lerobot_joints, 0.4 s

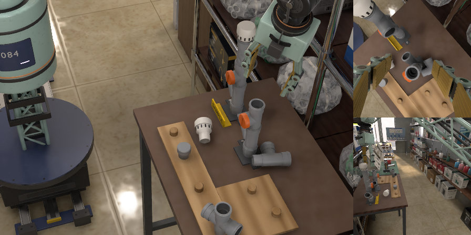R joints -36 54 52 10 86 -97, 764 608 281, -26 2 -97, 72 67 -18, 94. Torso joints 144. Camera 1746 9 1309, -65 23 -72, 32 95 2
{"j1.pos": -36.2, "j2.pos": 54.4, "j3.pos": 51.8, "j4.pos": 9.8, "j5.pos": 85.5, "j6.pos": -97.2, "grip.pos": 53, "t1.pos": 144.4}

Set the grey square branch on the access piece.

{"j1.pos": -39.8, "j2.pos": 55.4, "j3.pos": 55.4, "j4.pos": -0.1, "j5.pos": 75.8, "j6.pos": -60.6, "grip.pos": 53, "t1.pos": 144.3}
